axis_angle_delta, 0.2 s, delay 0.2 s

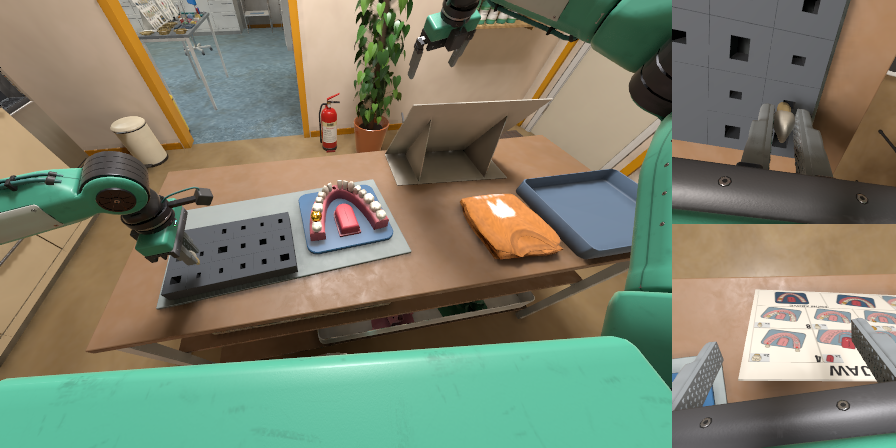R 820 -306 342, 42 -4 -90, 23 -96 15, 110. L 402 299 121, 1 -1 -100, -98 -19 -1, 17. Base. Camera 129 -3 549, 62 -4 -78, -6 -100 0

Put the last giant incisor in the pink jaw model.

right position: 0.1 -0.1 -0.1; rotation: 0.57 0.80 0.17 0.1
left position: 6.3 -7.9 1.3; rotation: 0.07 0.03 1.00 2.7; gripper: 0.0
base: 0.0 0.0 0.0
